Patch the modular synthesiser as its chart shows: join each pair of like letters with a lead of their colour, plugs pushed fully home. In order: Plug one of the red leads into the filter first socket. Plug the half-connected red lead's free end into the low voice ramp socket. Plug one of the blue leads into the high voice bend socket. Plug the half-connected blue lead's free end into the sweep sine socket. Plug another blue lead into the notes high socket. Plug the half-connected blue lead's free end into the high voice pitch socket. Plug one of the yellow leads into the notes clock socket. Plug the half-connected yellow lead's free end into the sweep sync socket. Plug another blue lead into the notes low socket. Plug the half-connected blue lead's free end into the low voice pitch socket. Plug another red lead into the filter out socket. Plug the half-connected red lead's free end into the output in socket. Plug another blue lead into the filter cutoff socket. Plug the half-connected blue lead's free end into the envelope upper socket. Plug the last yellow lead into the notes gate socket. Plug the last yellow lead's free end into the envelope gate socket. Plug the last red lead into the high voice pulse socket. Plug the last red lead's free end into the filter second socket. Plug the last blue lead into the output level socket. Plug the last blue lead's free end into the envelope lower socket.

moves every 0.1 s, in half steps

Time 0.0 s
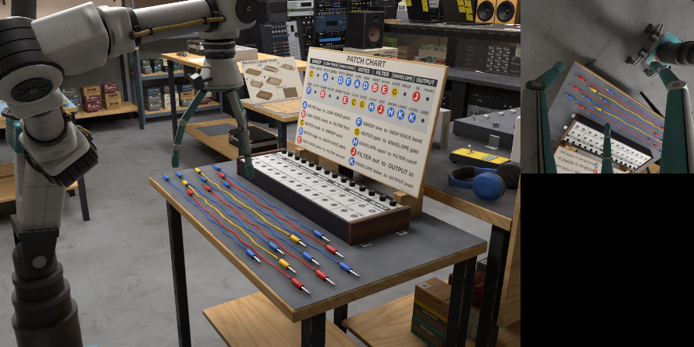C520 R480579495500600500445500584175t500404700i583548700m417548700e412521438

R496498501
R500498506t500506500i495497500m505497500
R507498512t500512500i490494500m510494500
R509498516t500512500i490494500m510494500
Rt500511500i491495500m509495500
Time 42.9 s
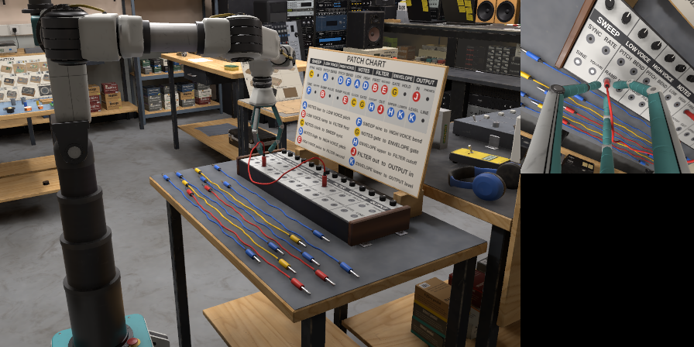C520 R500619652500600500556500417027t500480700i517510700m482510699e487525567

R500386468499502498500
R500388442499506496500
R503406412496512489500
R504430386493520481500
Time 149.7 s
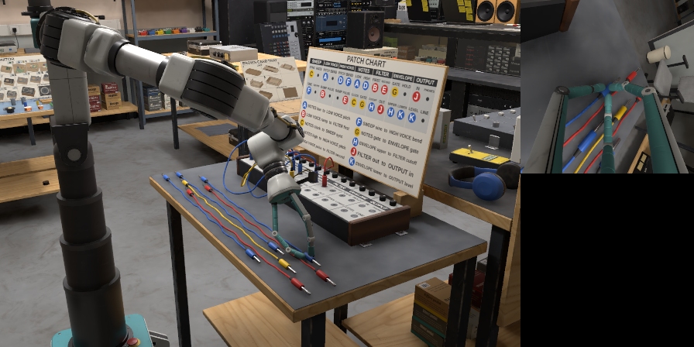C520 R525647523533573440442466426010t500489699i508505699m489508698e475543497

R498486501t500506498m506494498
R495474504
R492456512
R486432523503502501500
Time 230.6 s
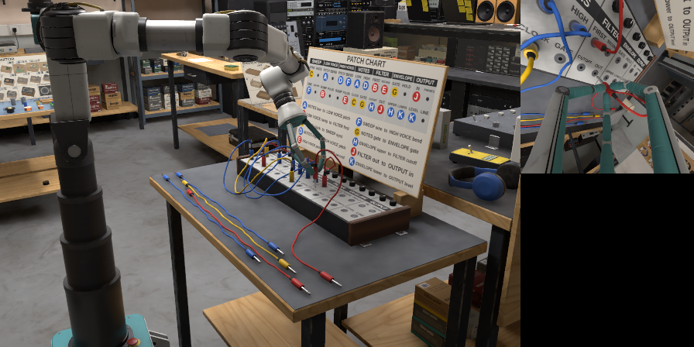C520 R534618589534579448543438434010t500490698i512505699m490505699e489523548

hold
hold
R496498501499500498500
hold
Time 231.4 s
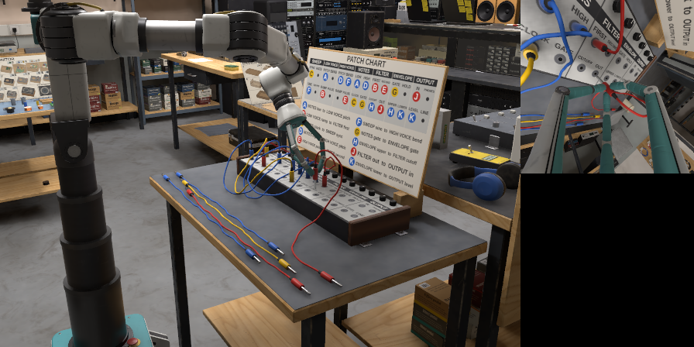C520 R534619589535578448543438435010t500490698i512505699m490505699e489523548

R502524495
R501520497
R498514501
R498512501
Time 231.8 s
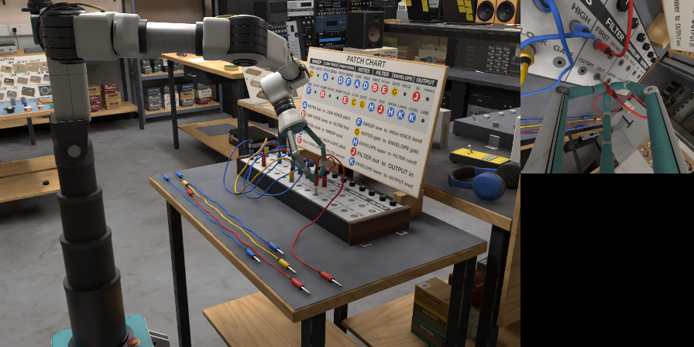C520 R535623588535578448543438435010t500490698i512505699m490505699e489525549

hold
hold
hold
R496498501
hold
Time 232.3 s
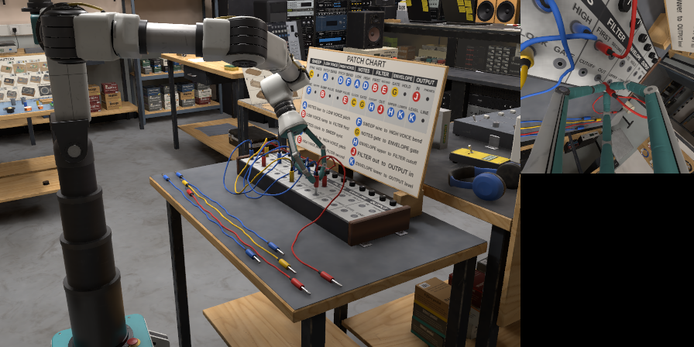C520 R535624588535578448543438435010t500490698i512505699m490505699e489526549

hold
R498502501
R498506501i492499498m508499498
Ri497500499m503500499
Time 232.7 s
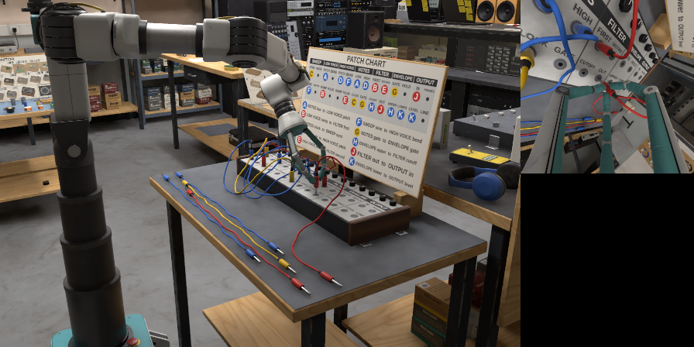C520 R535625588535578448543438435010t500490698i512505699m490505699e489527549

Rt500499500i501500500m499500500
Rt500498500i501501500m499501500
Rt500497500i501501500m498501500
Rt500497500i502501500m498502500
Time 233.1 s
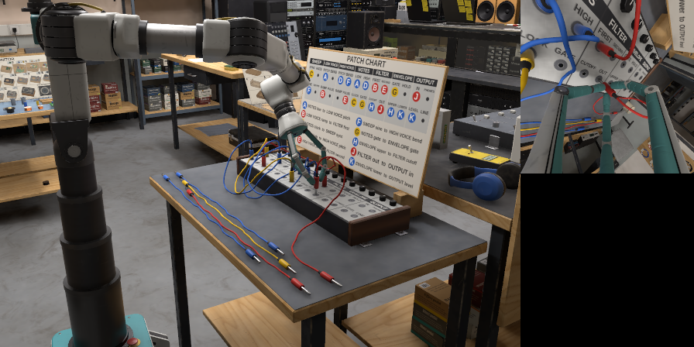C520 R535625588535578448543438435014t500489698i514506699m488505699e489527549

Rt500494500i505503500m495504500
R496498501t500492501i506504500m494504500
Rt500493501i504504500m495504500
hold
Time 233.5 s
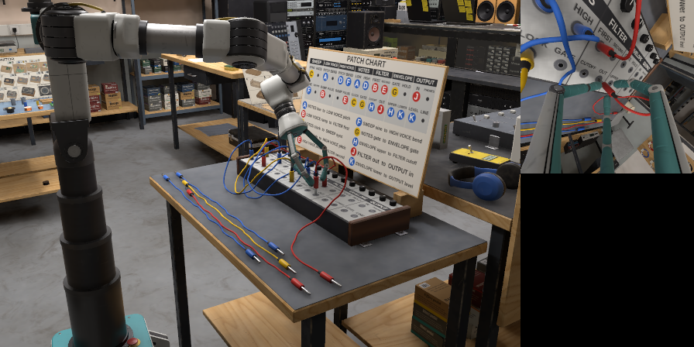C520 R535625588535578448543438435029t500480699i520510699m482510699e489527549

Rt500498500i499501500
R498496501503500503500
R499496498509500505500
R500494496517500510500
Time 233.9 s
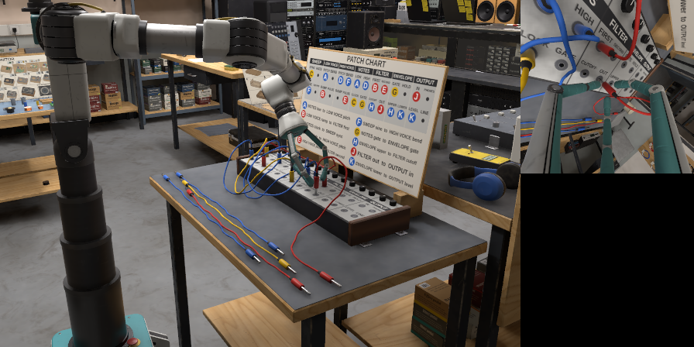C520 R535625588534579449544439434031t500478699i519511699m481511699e489527548

R502492495524500516500
R501488493530500520500
R503484492533500523500
R503480492536500524500
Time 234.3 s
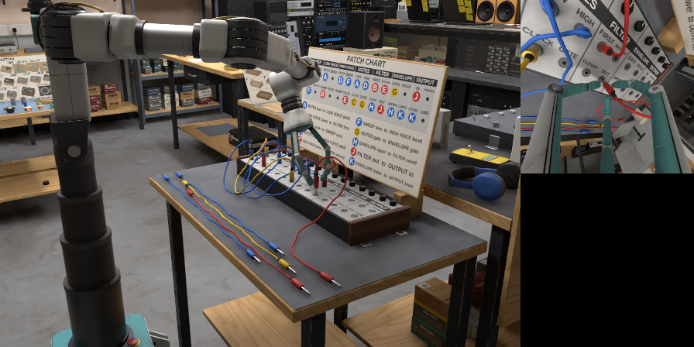C520 R535625588525589462549455426031t500478699i519511699m481511699e489526537

R503476490538500524500
R503474490538500524500
R503474492535500523500
R506474493532500521500
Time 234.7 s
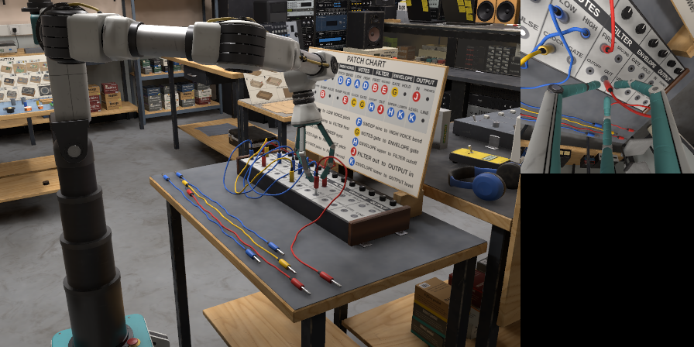C520 R535622588511598482554479418031t500478699i519511699m481511699e487526524

R504476494529500518500t500502500i499499500m502498500
R502480495524500516500i498499499m503498499
R500484496520500511500t500506498i492495498m508495497
Rt500499500i501500500m501500500
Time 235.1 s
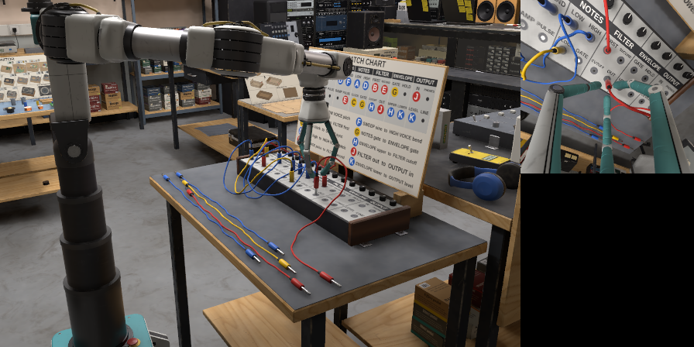C520 R535619588502600497555497417024t500481699i516509698m485508698e485528517

R497494499506500504500t500503500i497498500m504498500
Rt500499502i502501502m497502502
Rt500502500i497498500m502499500
Rt500499500i501501501m497502501
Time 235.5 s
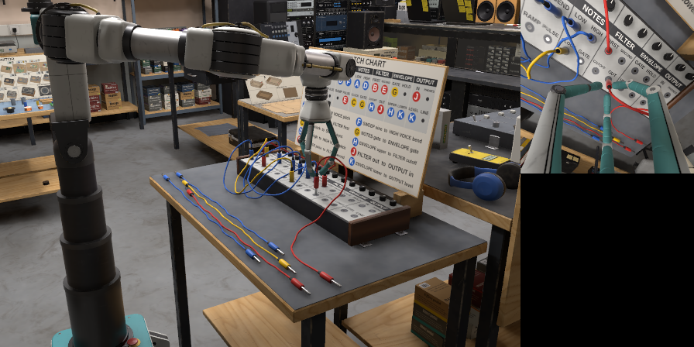C520 R535618587500600500555500417021t500483699i515508699m486508699e485528516

Rt500499500
R501496502t500504500i497498500m503498500
R507496501i496498500
R509496501t500505500i496498500
Rt500504500i496498500m504498500
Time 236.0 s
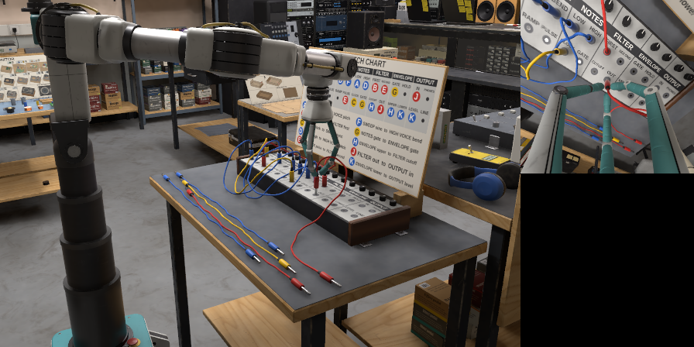C520 R536618587500600500555500417015t500486699i512507699m488507699e485528517

R498498501t500504500i496498500
R494498500t500505500i496498500m503498500
R491504499t500504500i496498500m504498500
R492514501t500504500i496498500
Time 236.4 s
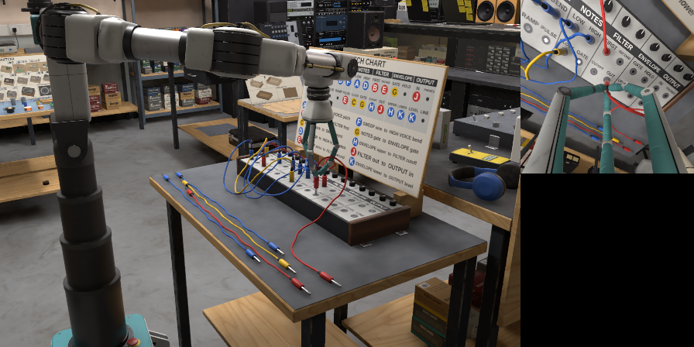C520 R536618587500600500555500417005t500491699i508505699m492505699e485528516

R494526500t500501500i499499500m501500500
R496534501t500505498i494496497m506496497
R497540499t500510496i488493495m512493495
R497540499
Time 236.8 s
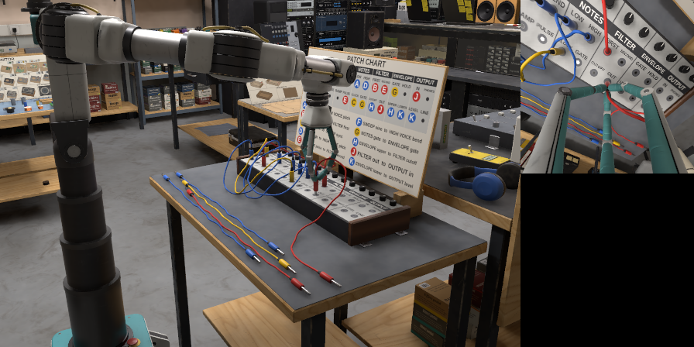C520 R536622587500600500555500417004t500492699i507504699m492505699e485530517

R497536499t500511496i487492495m513492495
Rt500511496i486491494m514491494
R497522499
hold
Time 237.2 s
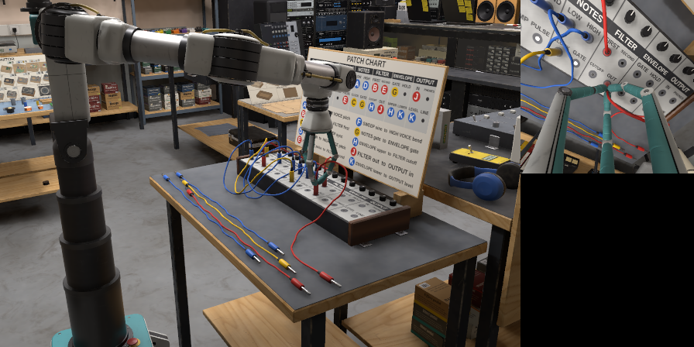C520 R536626588500600500555500417003t500493699i506504699m493504699e485532518

hold
R496510500t500506498i493496497m507496497
R496504500t500501500i500500501m500500501
R496498500t500499500i501500500m499500500
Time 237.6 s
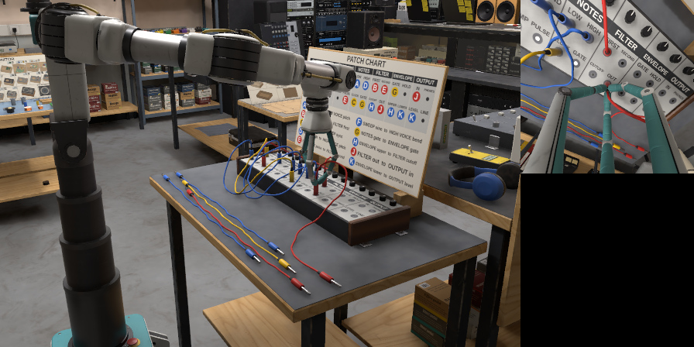C520 R536626588500600500555500417003t500493699i507504699m493505699e485532518

R497490499t500498500i502501500m498501500
R497474499t500498500i502501500m498501500
R496452500t500497500i502501500m498501500
R494420496t500491500i507504500m493504500
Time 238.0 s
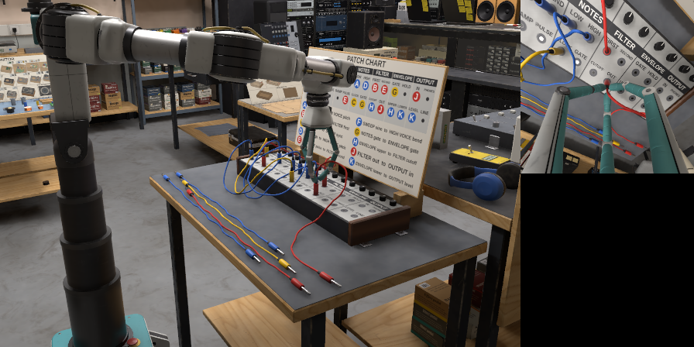C520 R536621587500600500555500417010t500489699i510506699m490506699e485530517

R492398490
R486384471499504496500e490444459
R476386447497510493500
R466406421492520486500i501501501m499500501
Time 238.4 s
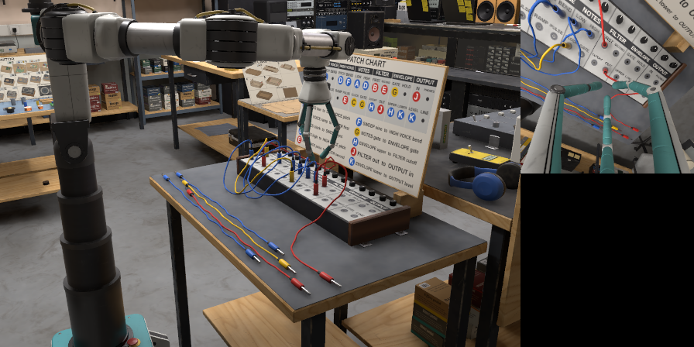C520 R534603581503600499552498415024t500482699i516509699m484510699e483522510

R458430402490530480500
R456456391487536477500
R456474386486538476500
R459488383485540474500
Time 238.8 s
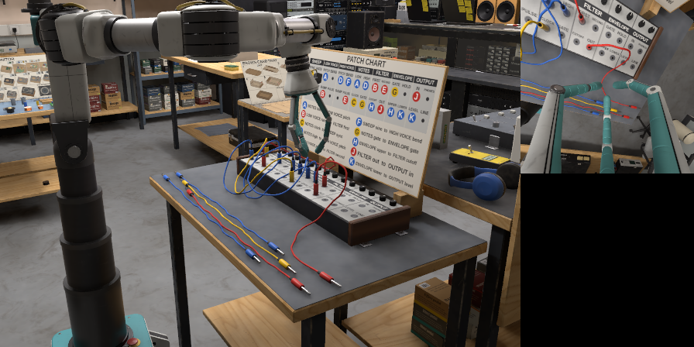C520 R528596562515598490533486407025t500482699i517510700m483510700e475517494

R460498380485540474500
R467506380485540474500
R471514380485540474500
R479524383485540474500
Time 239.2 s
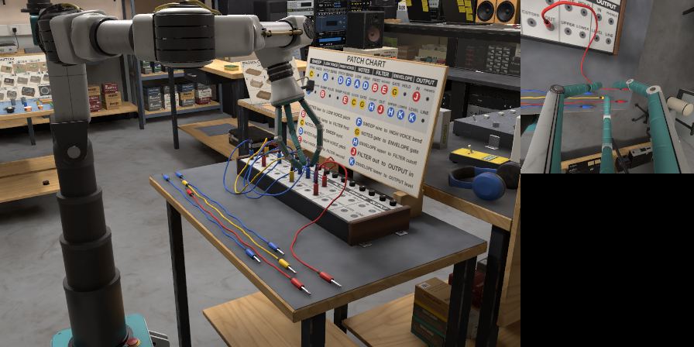C520 R524597541527594478508475404025t500482699i516510700m483510700e466517480

R486532385485538474500e449510447
R496542387485538474500
R503552391484538472500
R511566399484540472500
